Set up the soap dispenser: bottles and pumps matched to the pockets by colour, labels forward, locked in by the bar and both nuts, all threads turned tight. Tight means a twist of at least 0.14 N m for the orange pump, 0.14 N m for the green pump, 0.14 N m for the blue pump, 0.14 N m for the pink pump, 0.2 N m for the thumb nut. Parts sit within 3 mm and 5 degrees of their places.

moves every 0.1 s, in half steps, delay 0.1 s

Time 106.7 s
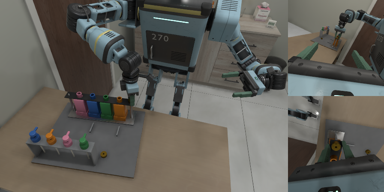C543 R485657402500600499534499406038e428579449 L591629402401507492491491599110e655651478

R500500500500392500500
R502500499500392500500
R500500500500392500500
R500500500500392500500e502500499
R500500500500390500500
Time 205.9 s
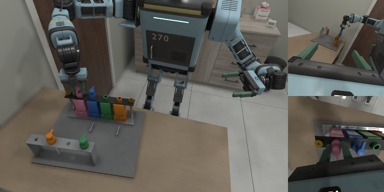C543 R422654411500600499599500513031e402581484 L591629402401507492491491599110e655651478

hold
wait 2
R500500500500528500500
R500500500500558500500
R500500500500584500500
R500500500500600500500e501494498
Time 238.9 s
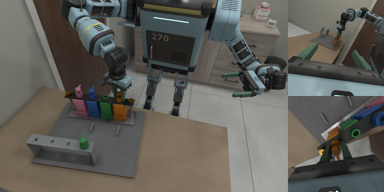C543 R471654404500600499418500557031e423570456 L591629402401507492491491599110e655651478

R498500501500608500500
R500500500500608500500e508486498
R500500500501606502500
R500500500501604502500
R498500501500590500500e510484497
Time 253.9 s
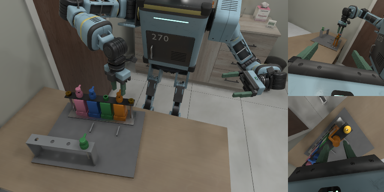C543 R471644404500600499570500429045e420571459 L591629402401507492491491599110e655651478

R500500500500596500500
R499498498498596501500
R500502500498596501500
R500500500500596500500e506488498
R500500500499596498500
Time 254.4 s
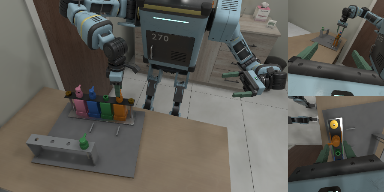C543 R471644404499600499487499401045e421568458 L591629402401507492491491599110e655651478

R500500500498594499500
R498500501500582500500
R499498498500562500503e508486498
R498498492498536499500
R494494485493516498500
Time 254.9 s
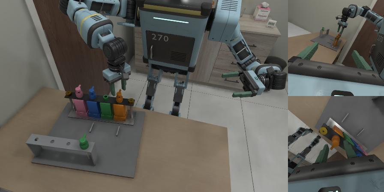C543 R471643403500600499424499435048e422565458 L591629402401507492491491599110e655651478

R484490471489514497500
R478486454484518494500
R471486437480520493500
R466488426477522491500
R463492421477524491500
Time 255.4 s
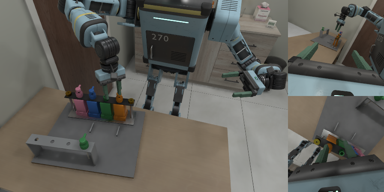C543 R465640391504599485414495449048e420566460 L591629402401507492491491599110e655651478

R460496417477524491500e501510496
R460496419475524492500
R463496423475524492500
R463500421476524494500
R460502419478524493500
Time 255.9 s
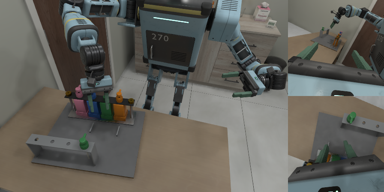C543 R455639369505592462404494472048e420570459 L591629402401507492491491599110e655651478

R461506423477524491500
R464512427475524492500
R469516438478522493500
R474518449480520493500
R483516465484514496500
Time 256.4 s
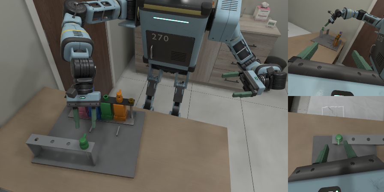C543 R445642350501582443400498495048e423577454 L591629402401507492491491599110e655651478

R491512482491508498500e508504492
R496504491496504499500
hold
hold
hold
hold
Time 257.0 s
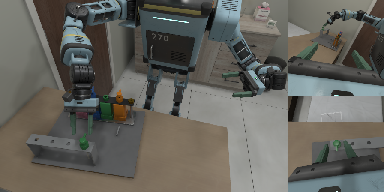C543 R443644346499579439400499501048e425579452 L591629402401507492491491599110e655651478

R499508498
R500518494
R501534489
R500544485
R498546484
R498540486
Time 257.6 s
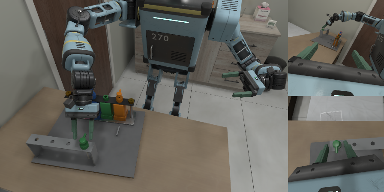C543 R443651344499579439400499501048e427584449 L591629402401507492491491599110e655651478

R499530490
R500520494
R501512498
R499504498500502500500
hold
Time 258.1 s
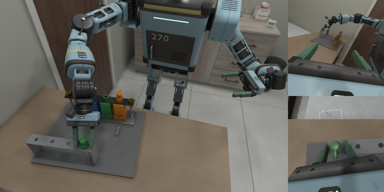C543 R443658342499579439400499501048e430589447 L591629402401507492491491599110e655651478

R500500500500500500471
hold
hold
hold
R500498500
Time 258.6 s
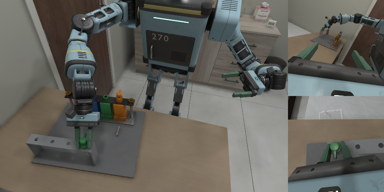C543 R443658341499579439400500501031e430589447 L591629402401507492491491599110e655651478

R500488500
R500472500
R501446502
R501424502
R500408500
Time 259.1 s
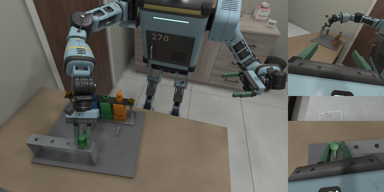C543 R443652342499579439400500501031e429586448 L591629402401507492491491599110e655651478

R500404500
R501412502e498452509
R502430506
R504448524
R508466547
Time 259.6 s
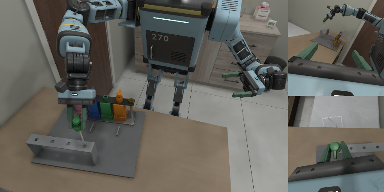C543 R443628342499579439400500501031e427574451 L591629402401507492491491599110e655651478

R511484576500498500500
R518494592
R520498600
R520502602502498499500e459478564
R520504600502496499500e460482568
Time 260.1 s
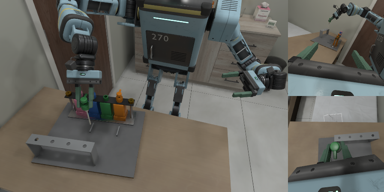C543 R447623363499578438400499500031e416565466 L591629402401507492491491599110e655651478

R520502600e463490565
R520506602e465502563
R520500600e469504562
R518502592502498499500e474504560 Le500498500
R515502581e479504553
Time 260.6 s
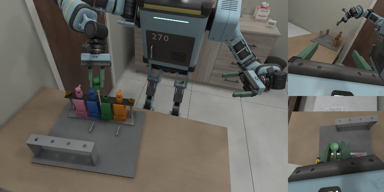C543 R452623391500578438400499499031e406564484 L591629402401507492491491599110e655651478

R511504559502500499500e483506539
R507500535e491504523
R502502516e498500509
Re501498502
hold
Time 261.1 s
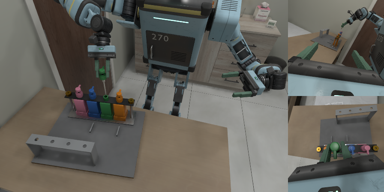C543 R455624405501579438400499498031e402564493 L591629402401507492491491599110e655651478

hold
hold
hold
hold
R499508496
R498518494498498501500
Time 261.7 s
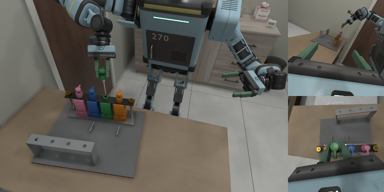C543 R455624405501579439400500498031e402564493 L591629402401507492491491599110e655651478

R498536494
R499554498
R500566500
R500570500
R500568500
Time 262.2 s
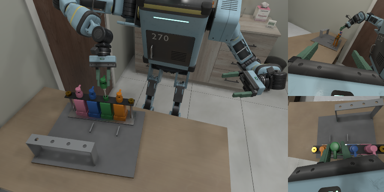C543 R454637403501579438400499497031e401570490 L591629402401507492491491599110e655651478

R500560500
R500542500
R500524500
R500510500
hold
